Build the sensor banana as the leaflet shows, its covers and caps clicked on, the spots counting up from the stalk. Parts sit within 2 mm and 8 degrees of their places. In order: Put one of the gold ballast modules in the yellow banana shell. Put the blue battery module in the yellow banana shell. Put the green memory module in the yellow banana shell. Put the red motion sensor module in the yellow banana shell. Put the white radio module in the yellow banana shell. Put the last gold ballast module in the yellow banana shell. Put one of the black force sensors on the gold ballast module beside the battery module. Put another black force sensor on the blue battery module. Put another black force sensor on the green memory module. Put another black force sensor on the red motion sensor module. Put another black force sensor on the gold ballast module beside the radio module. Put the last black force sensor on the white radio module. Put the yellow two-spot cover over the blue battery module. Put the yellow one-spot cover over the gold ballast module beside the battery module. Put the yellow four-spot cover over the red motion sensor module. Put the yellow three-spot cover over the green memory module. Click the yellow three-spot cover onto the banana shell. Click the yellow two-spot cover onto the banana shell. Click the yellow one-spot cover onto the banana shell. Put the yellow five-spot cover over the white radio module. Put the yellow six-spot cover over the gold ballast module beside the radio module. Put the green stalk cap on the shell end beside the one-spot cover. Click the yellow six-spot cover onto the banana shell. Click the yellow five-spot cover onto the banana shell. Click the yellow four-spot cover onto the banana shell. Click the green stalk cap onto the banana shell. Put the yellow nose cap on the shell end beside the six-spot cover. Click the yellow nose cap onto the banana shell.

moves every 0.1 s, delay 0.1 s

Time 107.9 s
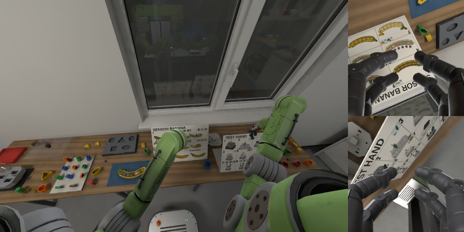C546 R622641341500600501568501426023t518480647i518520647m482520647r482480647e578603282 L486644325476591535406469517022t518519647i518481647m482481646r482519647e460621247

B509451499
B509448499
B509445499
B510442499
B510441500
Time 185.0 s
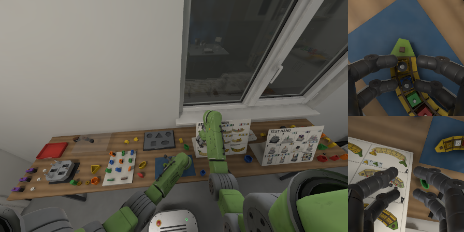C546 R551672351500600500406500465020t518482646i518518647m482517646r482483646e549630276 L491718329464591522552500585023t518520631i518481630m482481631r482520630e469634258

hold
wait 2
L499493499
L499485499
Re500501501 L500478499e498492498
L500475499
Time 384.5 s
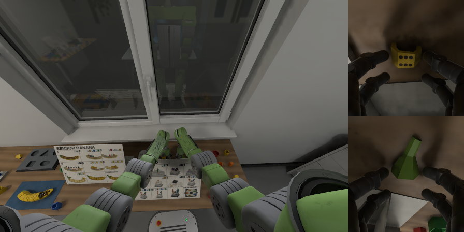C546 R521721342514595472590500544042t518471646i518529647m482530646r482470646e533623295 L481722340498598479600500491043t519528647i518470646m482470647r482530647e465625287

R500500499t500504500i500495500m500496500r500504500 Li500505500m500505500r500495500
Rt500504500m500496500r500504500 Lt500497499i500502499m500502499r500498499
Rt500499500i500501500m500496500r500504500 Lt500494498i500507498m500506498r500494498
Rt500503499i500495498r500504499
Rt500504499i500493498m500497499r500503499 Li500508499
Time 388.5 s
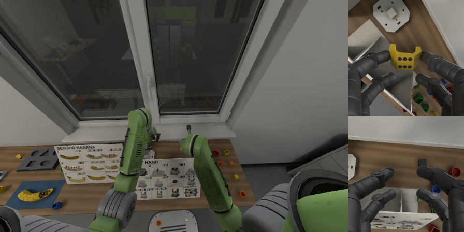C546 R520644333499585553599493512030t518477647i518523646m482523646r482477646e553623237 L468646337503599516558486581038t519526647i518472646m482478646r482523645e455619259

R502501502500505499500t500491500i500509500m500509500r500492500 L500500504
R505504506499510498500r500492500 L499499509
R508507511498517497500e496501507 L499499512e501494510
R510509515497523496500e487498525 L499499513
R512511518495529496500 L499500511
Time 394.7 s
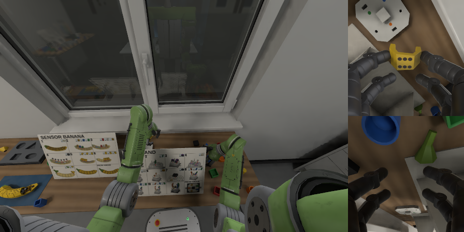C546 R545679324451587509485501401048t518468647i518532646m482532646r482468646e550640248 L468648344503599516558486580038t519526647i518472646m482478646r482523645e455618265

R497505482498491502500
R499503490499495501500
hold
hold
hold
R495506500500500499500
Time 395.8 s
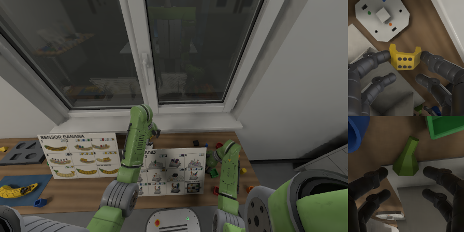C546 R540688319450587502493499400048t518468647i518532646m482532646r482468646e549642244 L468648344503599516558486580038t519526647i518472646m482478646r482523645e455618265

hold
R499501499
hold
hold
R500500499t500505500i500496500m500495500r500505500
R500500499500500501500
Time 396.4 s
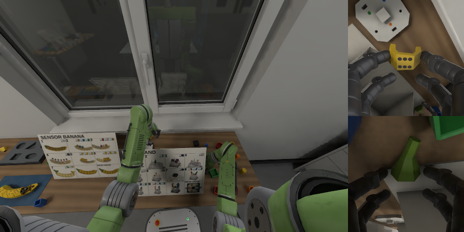C546 R539690320450587503493499400047t518469647i518532646m482531646r482469646e549642244 L468648344503599516558486580038t519526647i518472646m482478646r482523645e455618265

Rt500505500i500496500
Rt500505500i500496500m500495500r500505500
Ri500496500
Rt500501500i500500501m500499500r500500501
R500501499t500503499i500495499m500497499r500503499
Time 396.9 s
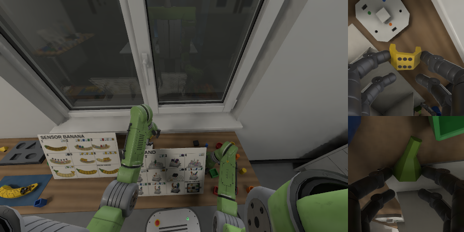C546 R539690320449586502493499400039t518474647i518530647m482525646r482475647e549642244 L468648344503599516558486580038t519526647i518472646m482478646r482523645e455618265

Rm500497499
Rt500505499i500493499m500496499r500505499
R500500499
R501497500
R501494500
R501491499
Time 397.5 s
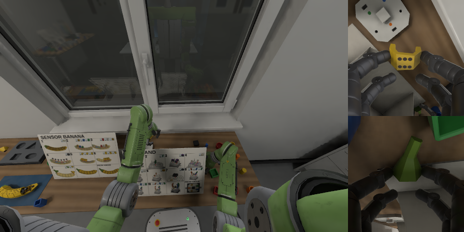C546 R539689320449586503493499400037t518475647i518529647m482521645r482480646e549642244 L468648344503599516558486580038t519526647i518472646m482478646r482523645e455618265

R502491498
R502491499
R501492499
R500495500
R500498500
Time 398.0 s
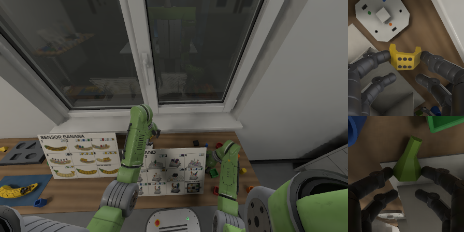C546 R540685319449586503493499400037t518475647i518529647m482521645r482480646e549641245 L468648344503599516558486580038t519526647i518472646m482478646r482523645e455618265

hold
hold
R502494500501499499500
R504488502501497498500
R504484507501493497500
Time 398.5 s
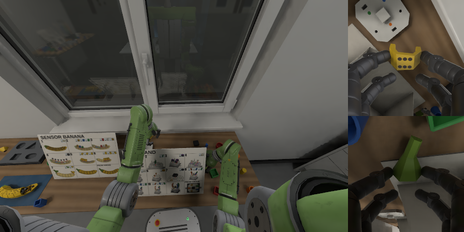C546 R540683320450587503494500400037t518475647i518529647m482521645r482480646e549640246 L468648344503599516558486580038t519526647i518472646m482478646r482523645e455618265

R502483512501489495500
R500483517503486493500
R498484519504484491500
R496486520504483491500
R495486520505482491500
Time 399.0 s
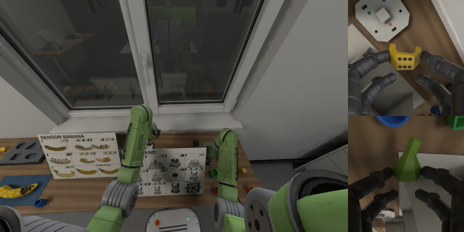C546 R541675328461592496518503402037t518475647i518529647m482521645r482480646e551635258 L468648344503599516558486580038t519526647i518472646m482478646r482523645e455618265

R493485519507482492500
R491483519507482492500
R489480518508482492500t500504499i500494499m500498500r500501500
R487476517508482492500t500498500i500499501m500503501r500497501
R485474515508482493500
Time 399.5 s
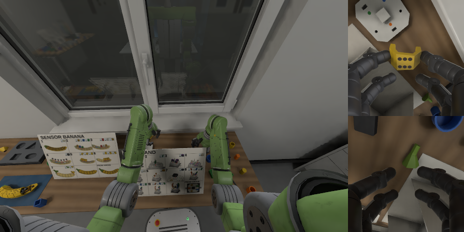C546 R537666339478597497552510415027t518480646i518522646m482520645r482480646e549628268 L468648344503599516558486580038t519526647i518472646m482478646r482523645e455618265

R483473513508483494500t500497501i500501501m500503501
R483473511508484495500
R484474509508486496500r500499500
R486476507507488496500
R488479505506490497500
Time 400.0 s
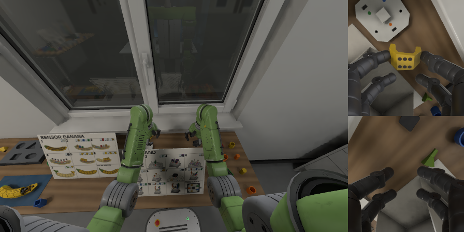C546 R528652346488599507576514436031t518476647i518523647m482523646r482477647e545620272 L468648344503599516558486580038t519526647i518472646m482478646r482523645e455618265

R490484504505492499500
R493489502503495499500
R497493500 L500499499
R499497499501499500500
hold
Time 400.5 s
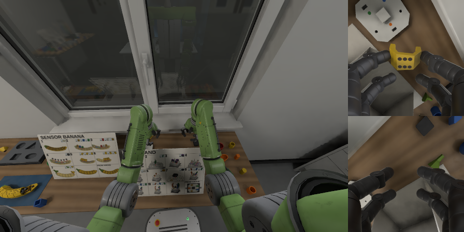C546 R525645348490599511582515445031t518476647i518523647m482523646r482477647e544618273 L468648344503599516558486580038t519526647i518472646m482478646r482523645e455618265

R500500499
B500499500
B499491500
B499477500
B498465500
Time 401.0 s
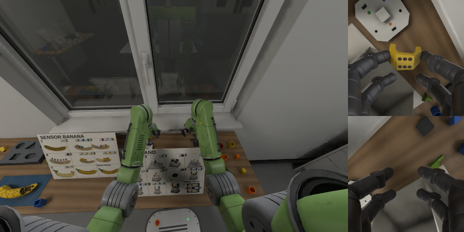C546 R526645348490599512583515446031t518476647i518523647m482523646r482477647e548618273 L469648344503599516558485580038t519526647i518472646m482478646r482523645e460618265

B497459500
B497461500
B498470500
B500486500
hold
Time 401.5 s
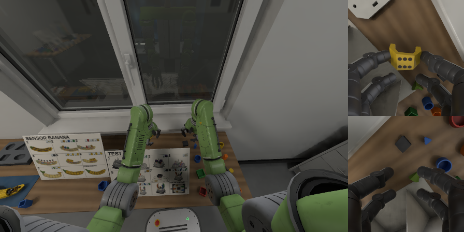C546 R523646348488599512582516446031t518476647i518523647m482523646r482477647e540618273 L466647344502599516558486580038t519526647i518472646m482478646r482523645e452618265

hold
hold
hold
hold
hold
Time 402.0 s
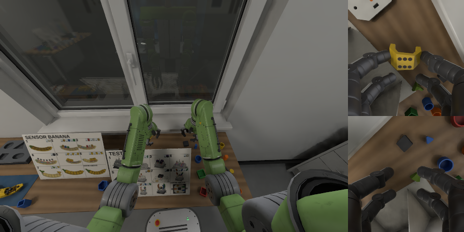C546 R525645348490599512583515446031t518476647i518523647m482523646r482477647e545618273 L468648344503599516558486580038t519526647i518472646m482478646r482523645e457618265

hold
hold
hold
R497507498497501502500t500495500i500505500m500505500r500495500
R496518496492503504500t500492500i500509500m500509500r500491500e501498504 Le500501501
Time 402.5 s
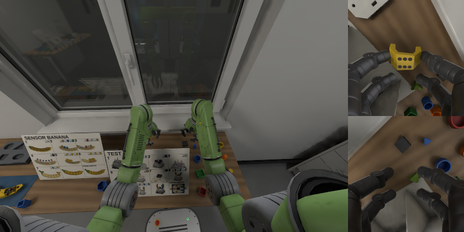C546 R525646348489599511582515446031t518476647i518523647m482524646r482477647e544619273 L468648344503599516558486580038t519526647i518472646m482478646r482523645e456618265

R493529494487505506500
R490537491483506507500
R487543487479506508500
R486545483478506508500
R486542482479506507500
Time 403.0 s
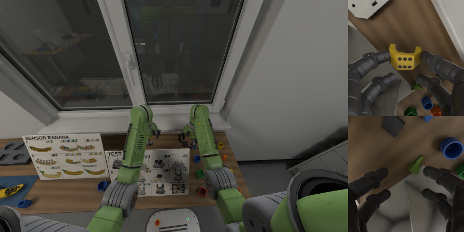C546 R519666343477596482575506434048t518468647i518532647m482532646r482468647e544622280 L468648344503599516558486580038t519526647i518472646m482478646r482523645e455619265

R488535482481506506500
R491526485485505505500
R494517490490503503500
R497508495
hold
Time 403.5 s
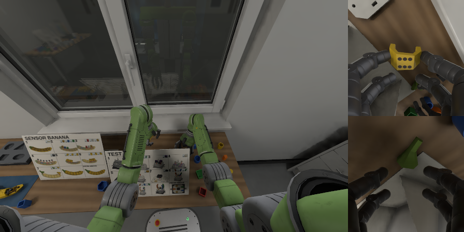C546 R513681335467584458570491429048t518468647i518532647m482532646r482468647e544625285 L468648344503599516558486580038t519526647i518472646m482478646r482523645e455619265

R500499498500500500500
hold
hold
hold
hold
R498507496
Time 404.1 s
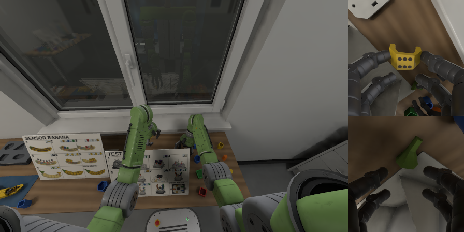C546 R513681335467584458570492429048t518468647i518532647m482532646r482468647e544625284 L468648344503599516558486580038t519526647i518472646m482478646r482523645e455619265

R497514493500501501500
R496516491
R495516491
R495514492
R496510494
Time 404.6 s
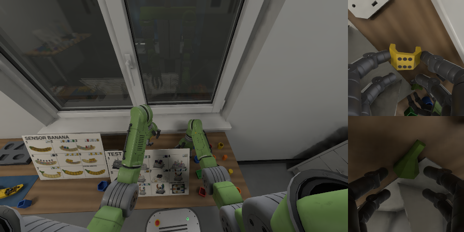C546 R511690331466584458569492428048t518468647i518532647m482532646r482468647e543630281 L468648344503599516558486580038t519526647i518472646m482478646r482523645e455619265

R498505496
Re500491499
Rt500499500
hold
Rt500498500e499495500
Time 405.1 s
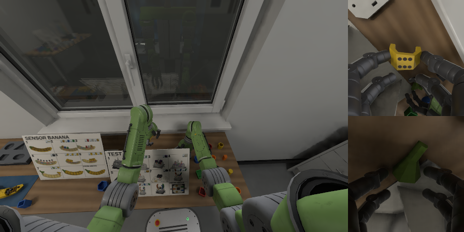C546 R510691331466584458569493428047t518469646i518532647m482532646r482468647e543630281 L468648344503599516558486580038t519526647i518472646m482478646r482523645e455619265

R500502497500500500500
R500502497501499501500t501498501
R500502497
hold
hold
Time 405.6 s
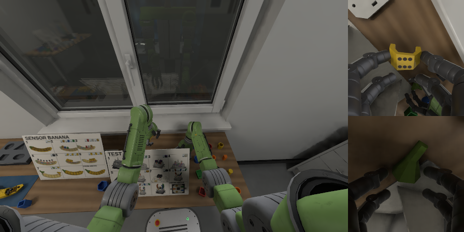C546 R510691330465584460570495428048t519469646i518532647m482532646r482468647e544629280 L468648344503599516558486580038t519526647i518472646m482478646r482523645e455619265

Rt500502500i500497500m500497500r500503500
Rt500505500i500491500m500492500r500508500
Ri500490500m500490500r500505500
Rt500505500i500495500m500495500r500505500
Rt500505500i500494500m500496500r500505500
Rt500505500i500494500
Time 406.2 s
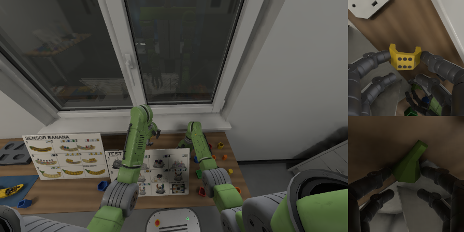C546 R510691330465584459570494429039t518474647i518529647m482524646r482475647e544629280 L468648344503599516558486580038t519526647i518472646m482478646r482523645e455619265

R500502498500500500500
Rt500501499i500497499
Rt500504498i500491497m500494498r500506498
Rt500506498i500490497m500492497r500508497
Ri500490498m500493498
Rr500503499
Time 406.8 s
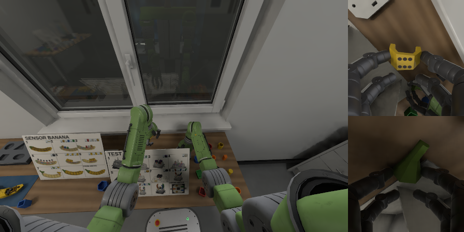C546 R510691330465584459570494428036t518476646i518528646m482516644r482485644e544629280 L468648344503599516558486580038t519526647i518472646m482478646r482523645e455619265

hold
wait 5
R501496501
R501492504501498500500
R502489510503496501500t500505499i500492499m500501501r500499501
R502488515504495501500t500503499i500495499m500504501r500497501
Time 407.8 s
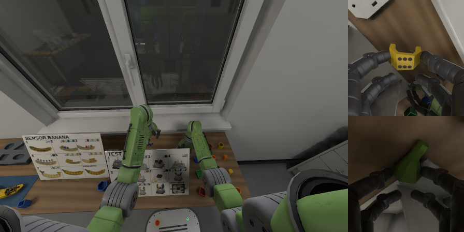C546 R511689331466585459571495430035t518476646i518527646m482514644r482485644e543628281 L468648344503599516558486580038t519526647i518472646m482478646r482523645e455619265

R503491517505494501500m500503501r500497501
R503494517505494501500
R502496514504495500500
R501497511503496500500
R501499505
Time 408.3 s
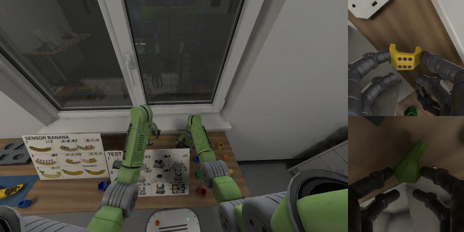C546 R512685340469587463578501437036t518475646i518527647m482517645r482482645e543624288 L468648344503599516558486580038t519526647i518472646m482478646r482523645e455619265

R501499501501499500500
hold
hold
L500499499
R500495499e500494501 L500496499
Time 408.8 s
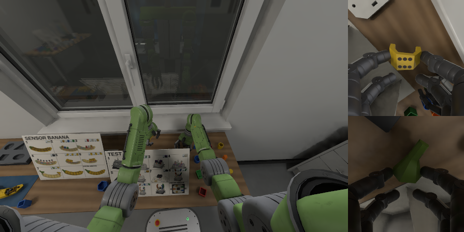C546 R512685341469588463579502439036t518475646i518527647m482517645r482482645e543624288 L468648344503599516558486580038t519526647i518472646m482478646r482523645e455619265

R500489499e500487501 L500489499
R500482499e500481501 L500482499e500482501
R500477498e500476501 L500477498e500477501
R500472498e500473501 L500472498e500473501
R500469499e500473501 L500468499e500471502
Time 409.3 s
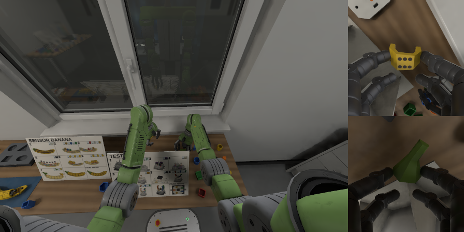C546 R512685341469588463579502439036t518475646i518527647m482517645r482482645e543622288 L468648344503599516558486580038t519526647i518472646m482478646r482523645e455617265

R500472499e500475502 L500472499e500474503
R500476499e500476502 L500476499e500477502
R500477499e500477502 L500477499e500477501
R500477499e500477502 L500477499e500477501
R500477499e500477501 L500477499e500478501
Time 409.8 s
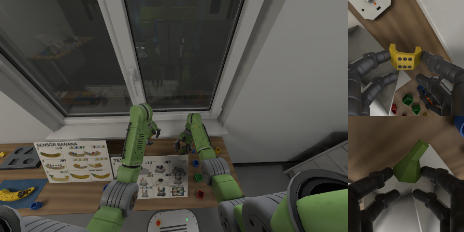C546 R512683341469588463579502439036t518475646i518527647m482517645r482482645e543621288 L468646344503599516558486580038t519526647i518472646m482478646r482523645e456616265

R500480498e500479501 L500480499e500480501
R500485499e500482502 L500485499e500484500
R500493499e500490502 Le500492500
L500498499
hold
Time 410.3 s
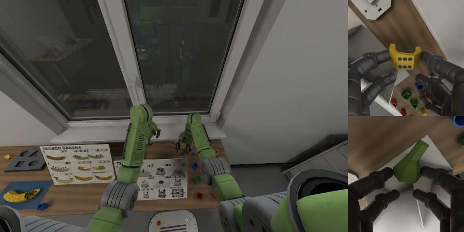C546 R512685341469588463579501439036t518475646i518527647m482517645r482482645e543622288 L468648344503599516558486580038t519526647i518472646m482478646r482523645e455618265

hold
hold
R500493500500502500500
R500487502500504500500
R500482505501506500500
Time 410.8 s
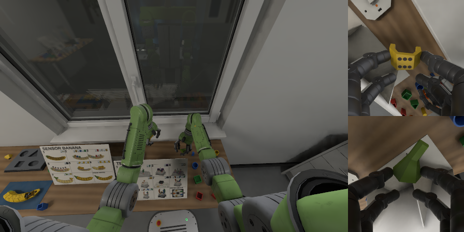C546 R512683342469588464578501437036t518475646i518527647m482517645r482482645e543622288 L468647344503599516558486580038t519526647i518472646m482478646r482523645e456618265

R499478507501507500500
R499473508500508500500
R499469510501509500500
R499467511501510500500
R498467511501510500500
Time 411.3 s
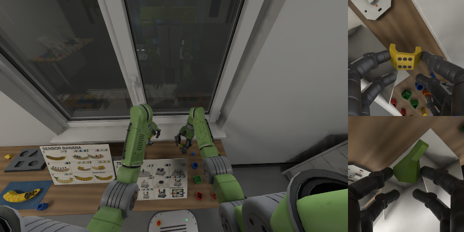C546 R512669347464588470567503426036t518476646i518527647m482517645r482482645e544618289 L468647344503599516558486580038t519526647i518472646m482478646r482523645e455618265

R498467511501509500500
R498467511501509500500
R498468511501508500500
R498470511501507500500
R499475509501506500500
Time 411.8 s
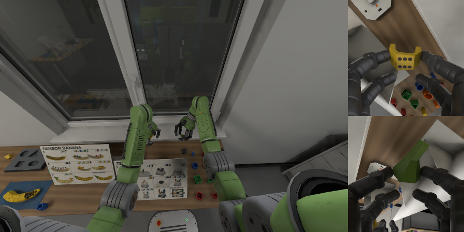C546 R510651354459589479554504416036t518476646i518527647m482517645r482482645e544611292 L468647344503599516558486580038t519526647i518472646m482478646r482523645e455618265

R499479507501505500500e500487507
R499484505501503500500e499487504 Le500499501
R499489503501502500500
R499494500
hold
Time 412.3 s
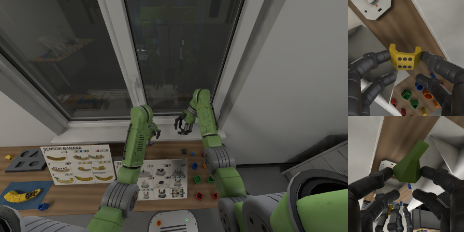C546 R510644358458589483547506412036t518476646i518527647m482517645r482482645e544608294 L468649344503599516558486580038t519526647i518472646m482478646r482523645e455619265

hold
hold
B500502500
B499509499
B497520498
R496499498500500499500 B495531497
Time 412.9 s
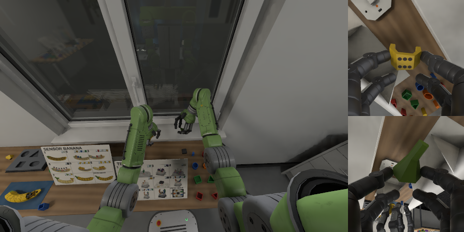C546 R509644357458589483547506412036t518476646i518527647m482517645r482482645e540607293 L467648343502599515558486580038t519526647i518472646m482478646r482523645e452619264

B494540497
B494547497
B493553496
B492558496
B492559496
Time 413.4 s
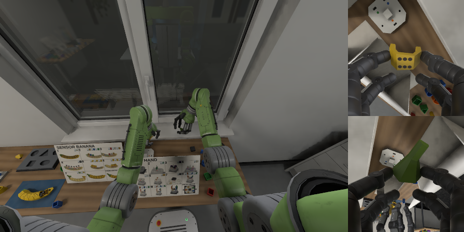C546 R509644358459589483547505412036t518476646i518527647m482517645r482482645e541607293 L467648344503599516558486580038t519526647i518472646m482478646r482523645e452619264

R502499499 B492560495
B493558495
B493554496
B493548497
B494542497
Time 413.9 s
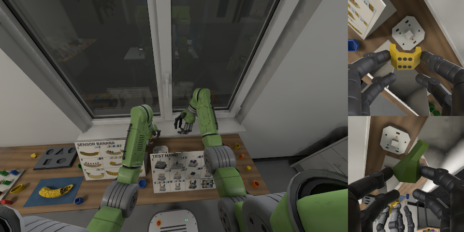C546 R510644358459590483547505412036t518476646i518527647m482517645r482482645e543607293 L468649344503599516558486580038t519526647i518472646m482478646r482523645e454619264

L503499499 B496533497
B497523498
B498513499
B499505500
B500504500
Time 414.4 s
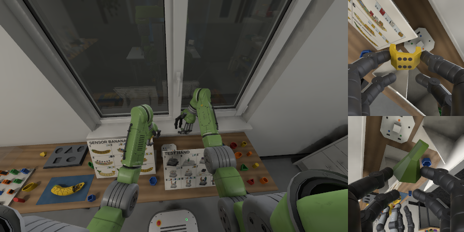C546 R511644358459590483547505412036t518476646i518527647m482517645r482482645e546607294 L469649344503599516558486580038t519526647i518472646m482478646r482523645e457619265

B501509499
B501516498
B501522498
B502527498
B502532498
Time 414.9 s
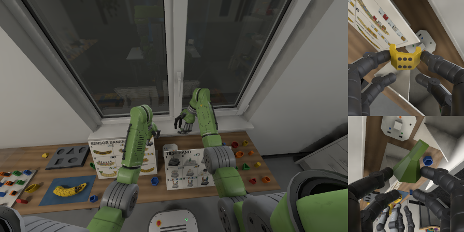C546 R509644358458589483547505412036t518476646i518527647m482517645r482482645e540607294 L467648343502599515558486581038t519526647i518472646m482478646r482523645e452619264

B502537497
B503541496
B503545496
B503549496
B503553495
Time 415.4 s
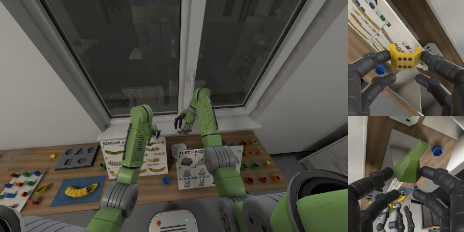C546 R510644358458589483547505412036t518476646i518527647m482517645r482482645e540607293 L467648344502599516558486580038t519526647i518472646m482478646r482523645e452619264

B504556495
B504559495
B504561495
B504563494
B504564494
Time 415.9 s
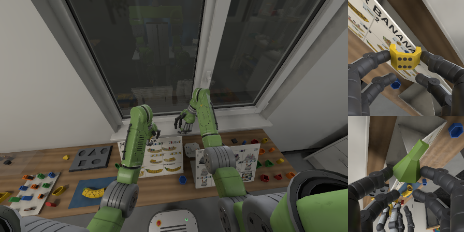C546 R510644358459589483547505412036t518476646i518527647m482517645r482482645e540607294 L468648344503599516558486580038t519526647i518472646m482478646r482523645e452619264

B504565494
B504566495
B504566495
B504565494
B504564494
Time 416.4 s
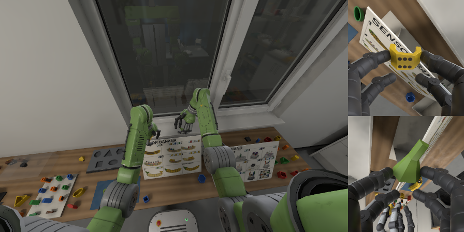C546 R510644358459589483547505412036t518476646i518527647m482517645r482482645e540607294 L468648344503599516558486580038t519526647i518472646m482478646r482523645e452619264

B504563495
B504561495
B503558495
B503555495
B503553495
